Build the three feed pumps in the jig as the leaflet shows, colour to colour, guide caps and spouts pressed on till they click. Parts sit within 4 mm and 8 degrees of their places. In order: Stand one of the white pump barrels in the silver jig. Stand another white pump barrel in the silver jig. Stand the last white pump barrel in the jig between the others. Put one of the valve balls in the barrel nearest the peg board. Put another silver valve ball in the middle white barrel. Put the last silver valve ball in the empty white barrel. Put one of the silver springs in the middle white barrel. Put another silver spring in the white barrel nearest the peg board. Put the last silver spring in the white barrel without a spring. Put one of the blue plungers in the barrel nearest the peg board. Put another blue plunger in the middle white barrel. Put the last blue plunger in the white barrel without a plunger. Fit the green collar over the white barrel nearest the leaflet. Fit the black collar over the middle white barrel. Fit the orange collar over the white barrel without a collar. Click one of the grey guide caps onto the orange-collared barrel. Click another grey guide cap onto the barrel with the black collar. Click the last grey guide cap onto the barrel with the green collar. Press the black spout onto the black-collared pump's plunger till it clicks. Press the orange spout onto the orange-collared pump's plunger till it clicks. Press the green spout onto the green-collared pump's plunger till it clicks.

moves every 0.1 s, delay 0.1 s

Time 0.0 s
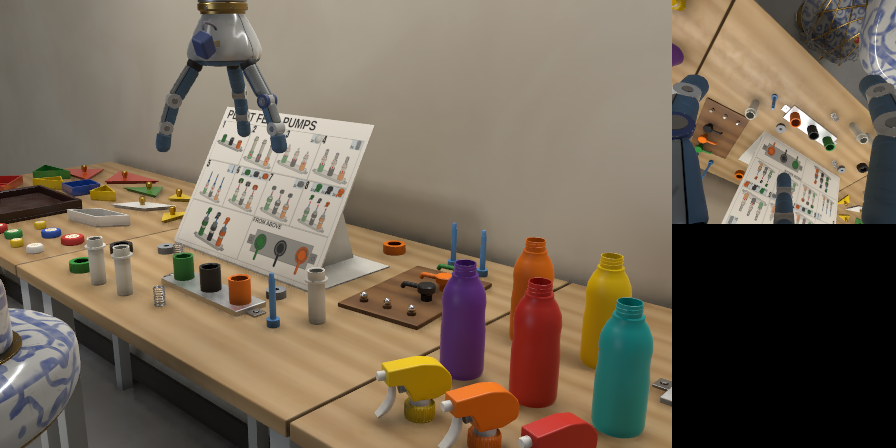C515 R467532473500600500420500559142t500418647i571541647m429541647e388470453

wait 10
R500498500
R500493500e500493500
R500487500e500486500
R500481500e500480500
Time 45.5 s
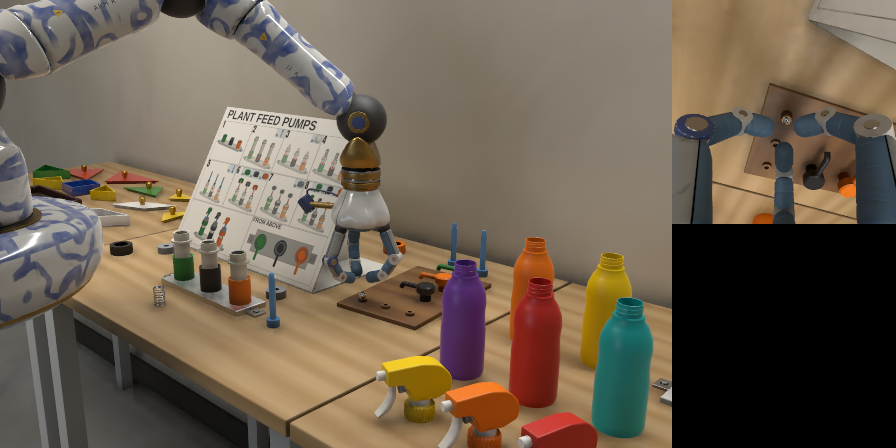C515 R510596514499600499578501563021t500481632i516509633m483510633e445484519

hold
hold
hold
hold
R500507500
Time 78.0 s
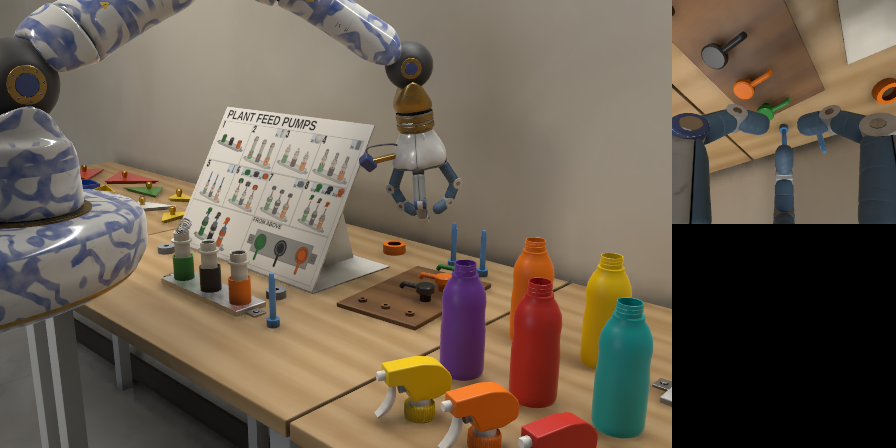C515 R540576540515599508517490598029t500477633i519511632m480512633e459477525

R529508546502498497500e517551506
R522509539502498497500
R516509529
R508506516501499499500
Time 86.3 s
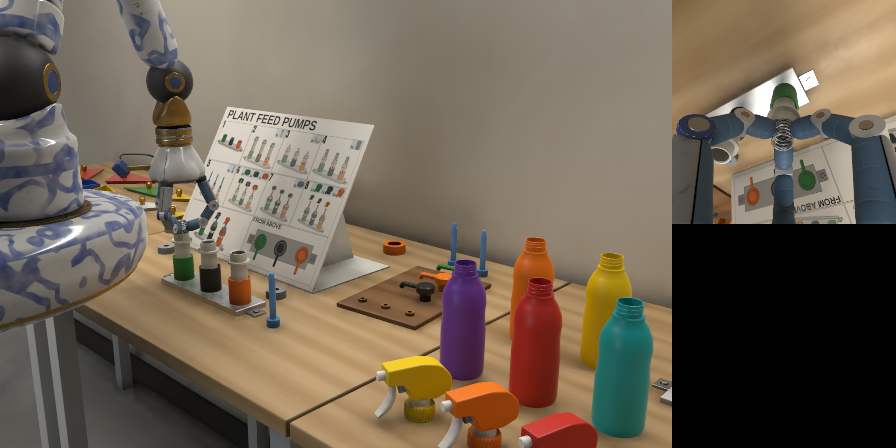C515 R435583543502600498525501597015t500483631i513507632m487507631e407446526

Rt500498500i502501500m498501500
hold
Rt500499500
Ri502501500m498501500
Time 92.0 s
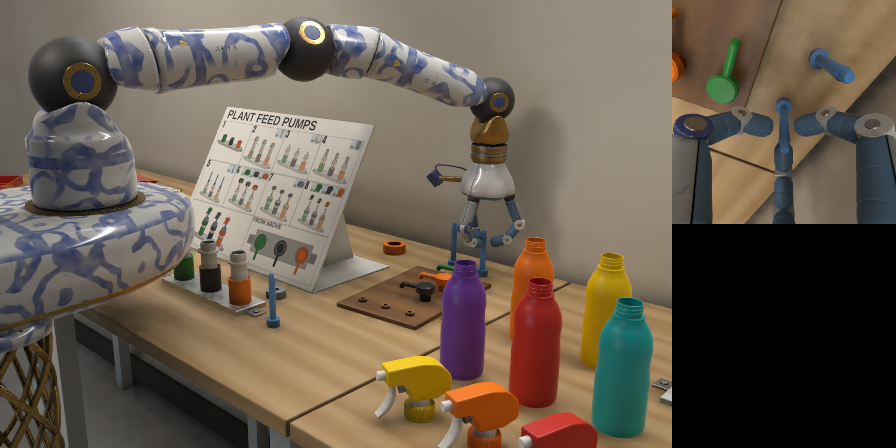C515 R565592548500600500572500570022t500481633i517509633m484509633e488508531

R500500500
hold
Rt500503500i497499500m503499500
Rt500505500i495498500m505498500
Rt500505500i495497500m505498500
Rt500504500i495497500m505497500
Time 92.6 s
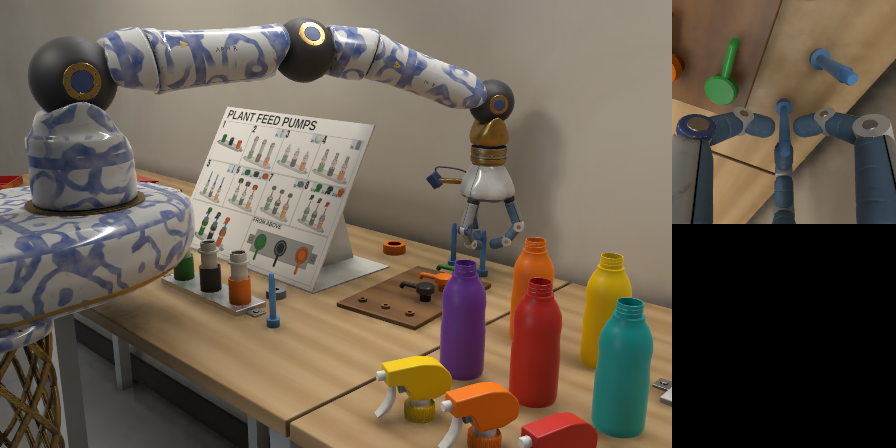C515 R565592548500600500572500570017t500483633i515509633m486508633e488508531

Rt500504500i495497500m505497500
Rt500504500i495497500m505497500
Rt500502500i499499499m501499499
Rt500505496i492495493m508495493
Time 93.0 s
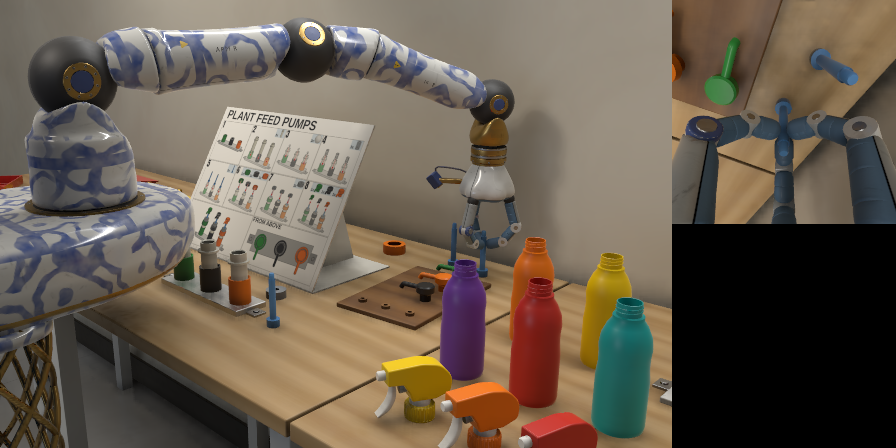C515 R565592548500600500572500570007t500488633i510506634m491505634e488508531

Rt500510491i485491486m515491486
Rt500514488i480489481m520489481
R500498500t500513490i481489483
R499489499m519490483
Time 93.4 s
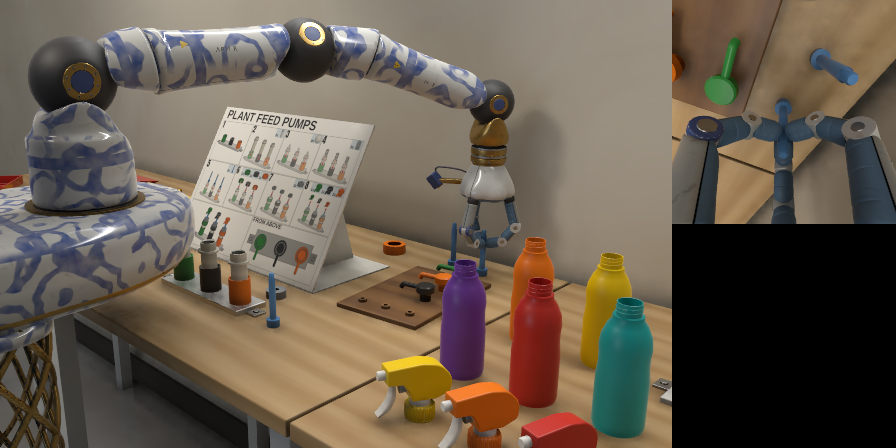C515 R565592548500600500572500570004t500489631i509505632m491505632e488508531

R495478497
R485470491
R474468484
R465470479
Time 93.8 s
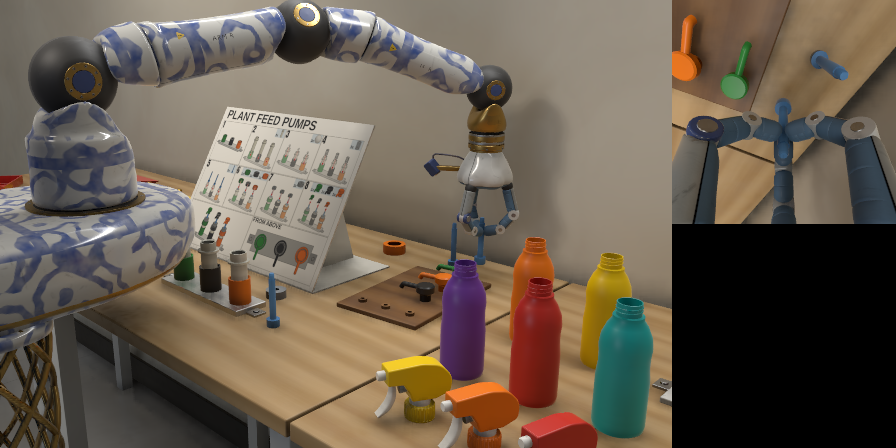C515 R562585546500600500572500570004t500489631i509505632m491505632e486498533

R459475476e470447508
R456479475499501501500
R455481476
R454484477499501501500
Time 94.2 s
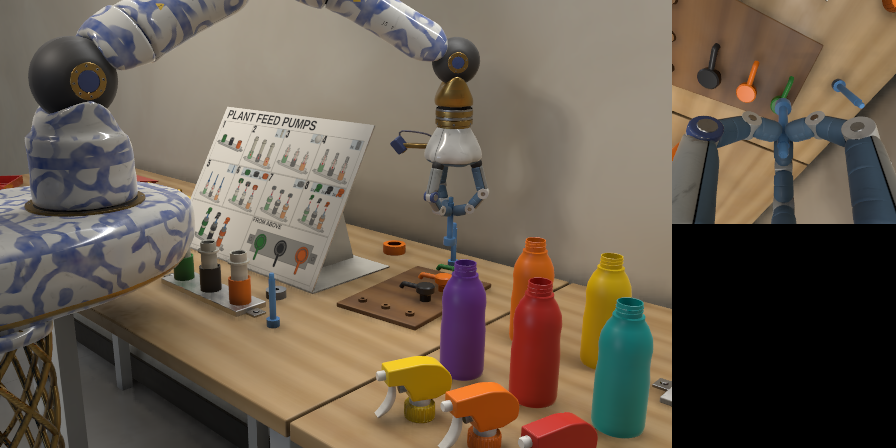C515 R546574537501600501572499569004t500489631i509505632m491505632e473475536

R453486478
R451488481499501501500
R450489484e467469494
R449490488
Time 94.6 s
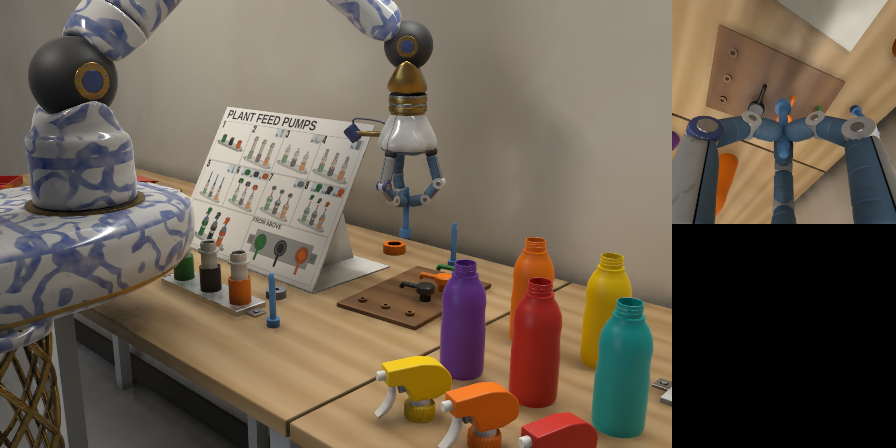C515 R526568528501600501573499568004t500489631i509505632m491505632e460458533

R448491492499501501500
R448492497
R447493503
R448495508
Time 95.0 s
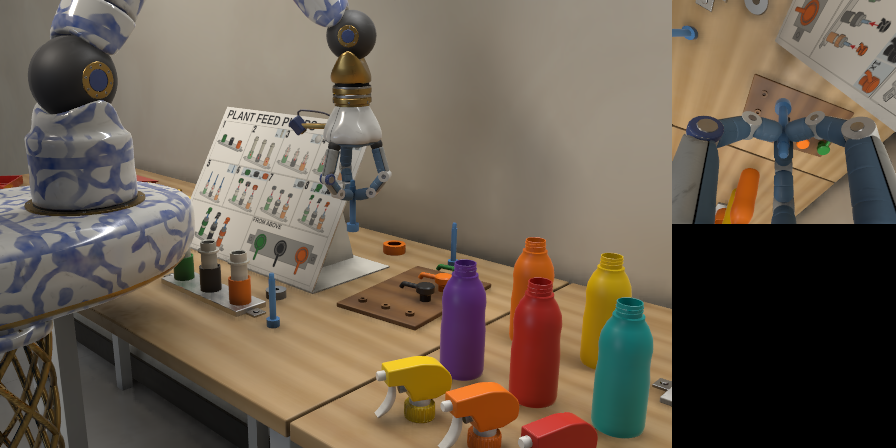C515 R507565525501600501574499567004t500489631i509505632m491505632e445446529

R450496511499501501500
R459496511
R471497509
R485499505
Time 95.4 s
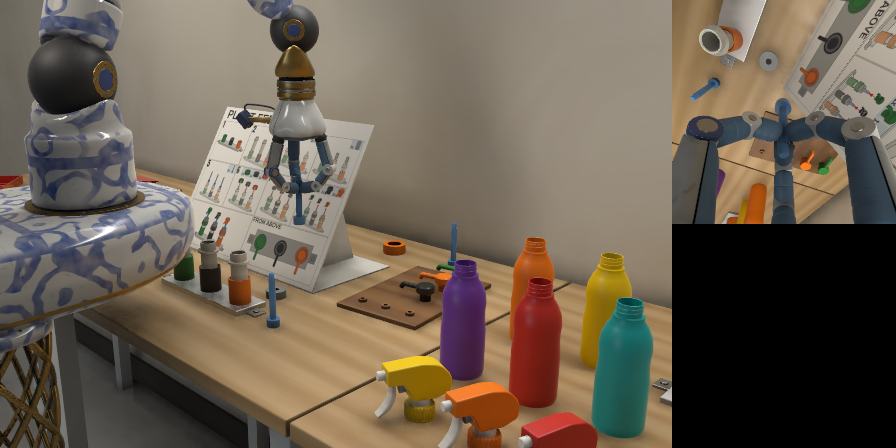C515 R484563529501600500574499567004t500489631i509505632m491505632e431438523

R495500502
hold
hold
B499500500
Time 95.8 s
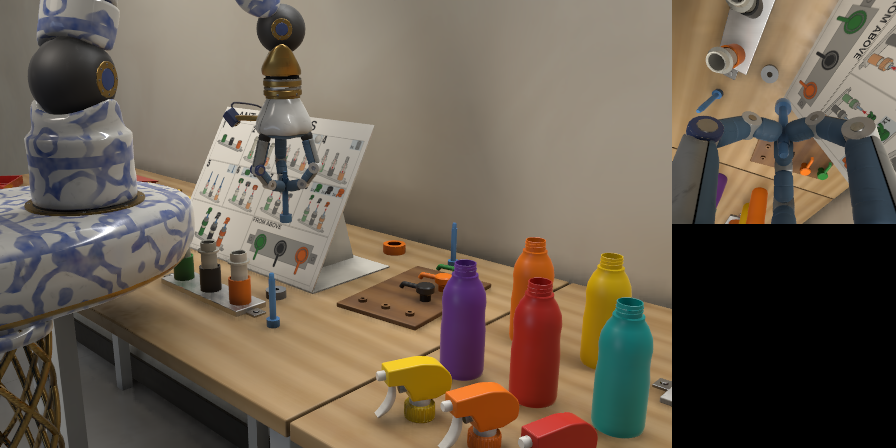C515 R480563531500600500574500567004t500489631i509505632m491505632e429437522

B490500500
B475500500
B460500500
B452500500
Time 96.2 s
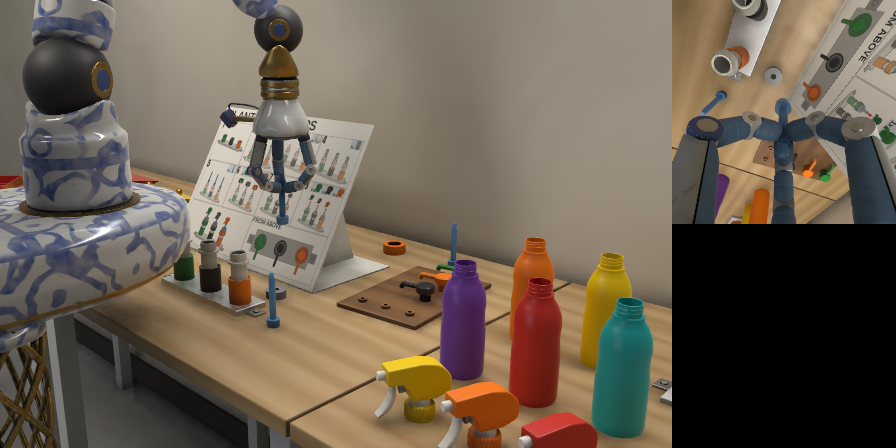C515 R478563528500600500574501567004t500489631i509505632m491505632e426438519

B452500500
B460500500
Ri482489483m520491483 B476500500
hold
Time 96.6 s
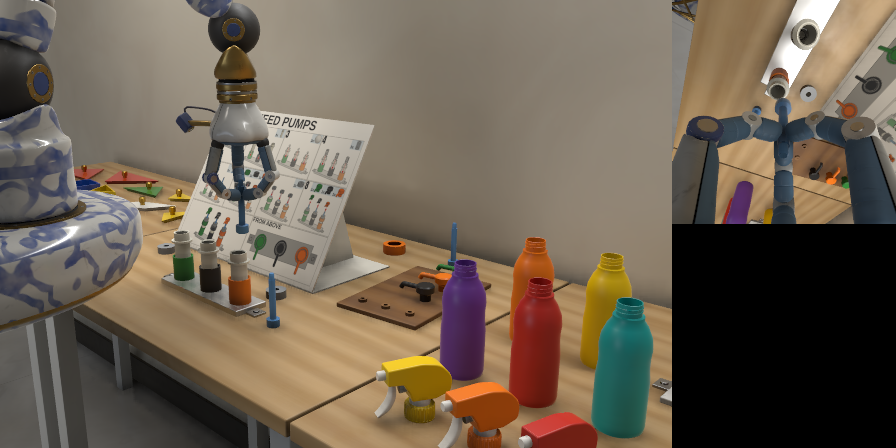C515 R463563514500600500574500567004t500489631i509505632m491505632e412438505

hold
hold
hold
hold
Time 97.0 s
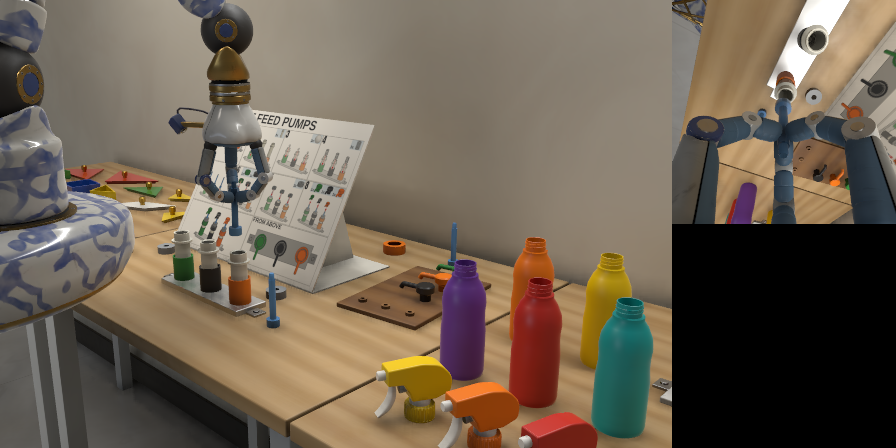C515 R462563513500600500574500567004t500489631i509505632m491505632e411438504

hold
R501508501
R501516502501500499500
R501518502
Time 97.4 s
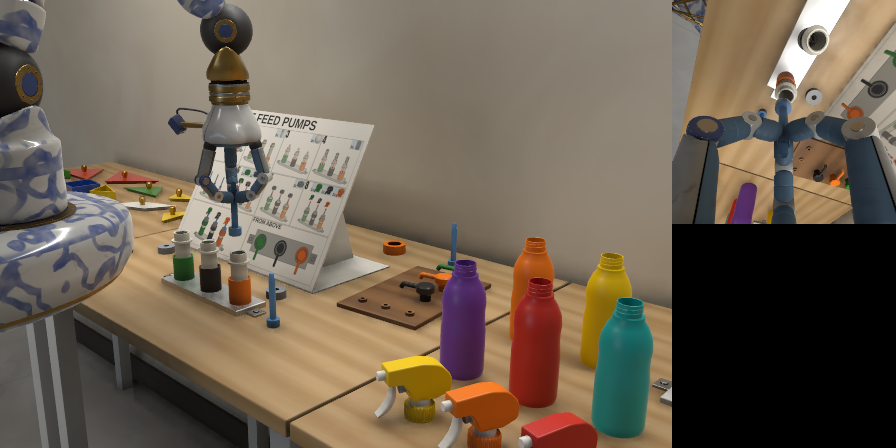C515 R462563513500600500574500567004t500489631i509505632m491505632e412438505

R501516501
R500515501
R500517500
R500521499
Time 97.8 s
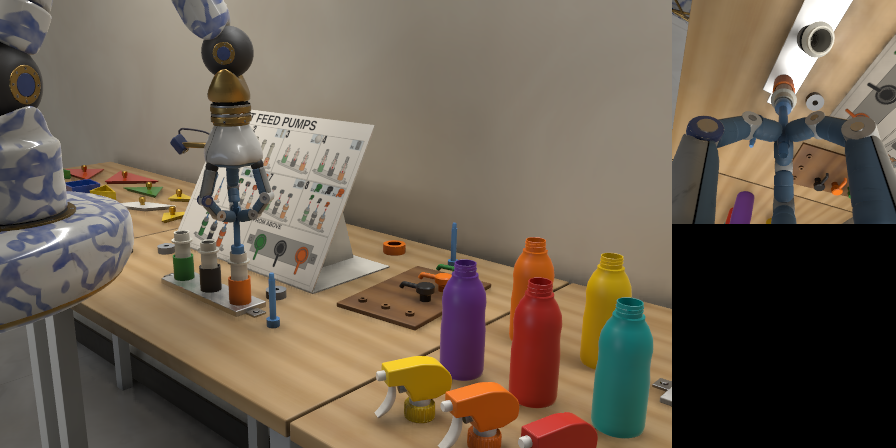C515 R462571514501600501574499567004t500489631i509505632m491505632e417441509

R500526500
R500524500
R499518500
R499511500
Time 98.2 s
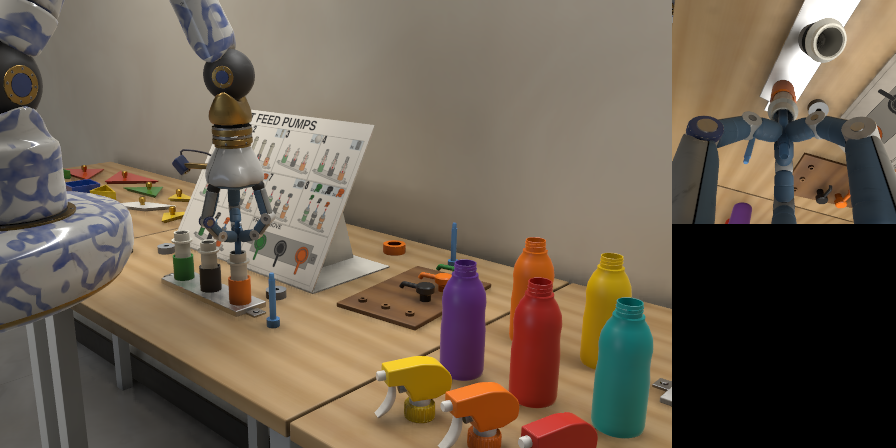C515 R463579513501600500574499567004t500489631i509505632m491505632e423445513

R499506500
hold
hold
R500504500500500500500
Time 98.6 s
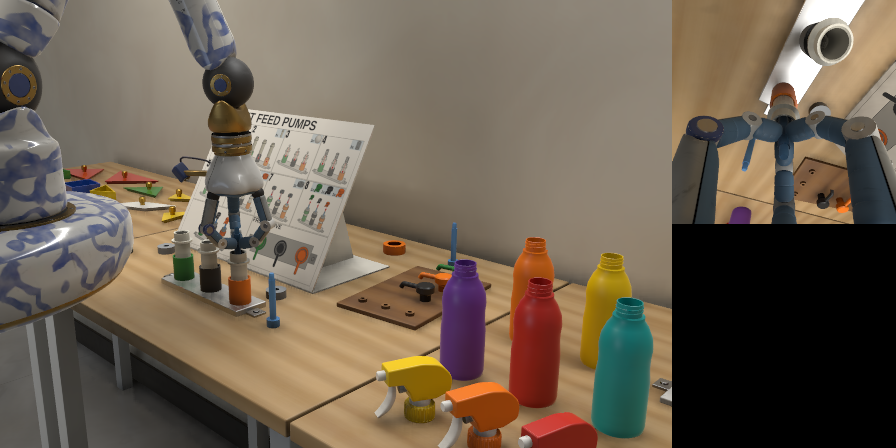C515 R462581513501600501574499567004t500489631i509505632m492505632e425446513

hold
hold
hold
hold
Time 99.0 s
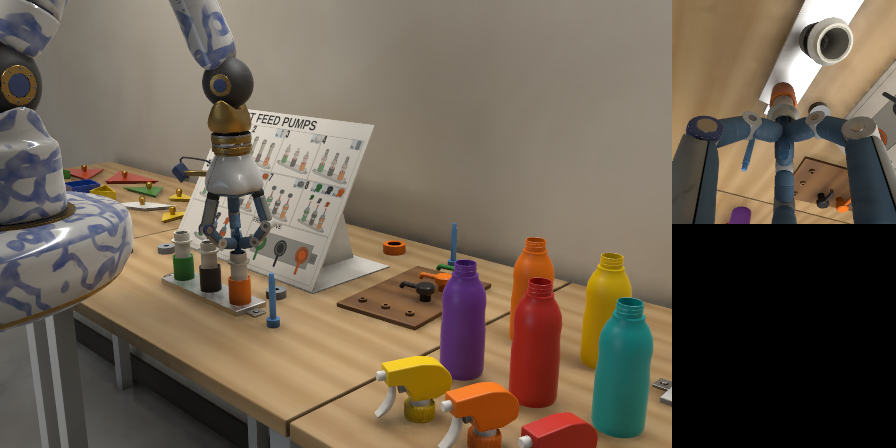C515 R463581513501600501574498567004t500489631i509505632m492505632e425446513

hold
hold
hold
hold
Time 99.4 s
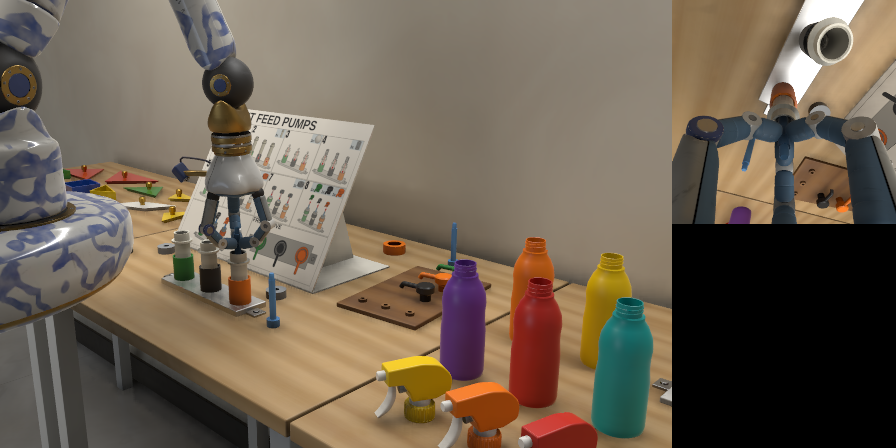C515 R463581513501600501574498567004t500489631i509505632m492505632e425446513

hold
hold
R500502500t500507495i489493492m512494491
R500500500t500501500i498499500m502499500
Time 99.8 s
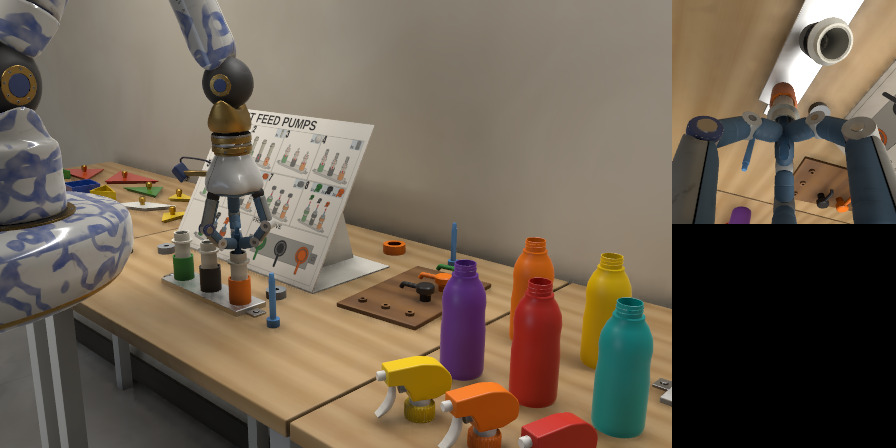C515 R463581513501600501574498567004t500489631i509505632m492505632e425446513

Rt500499500i501500500m499500500
Rt500498500i501501500m499501500
Rt500498500i502501500m498501500
R500499500t500497500i502501500m498502500
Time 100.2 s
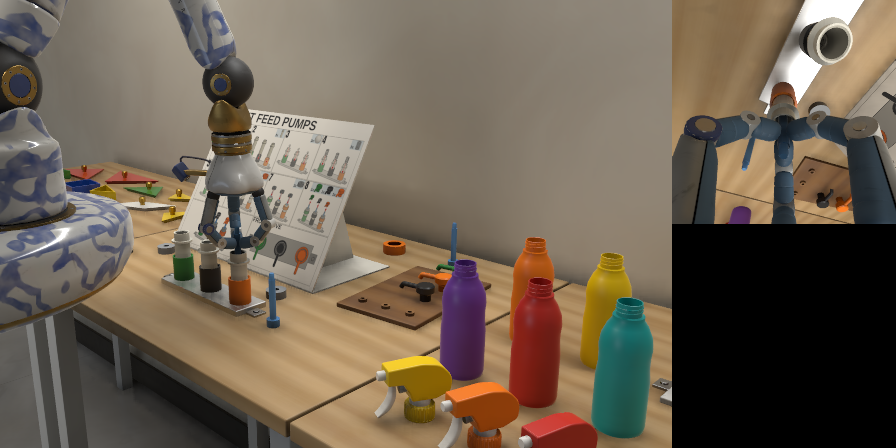C515 R463581513501600501574499567007t500488631i510506632m490505632e425446513

R500493500t500494500i506504500m493504500
R500485500t500495501m494503500
R500476499i504502500
R501473498i502501501
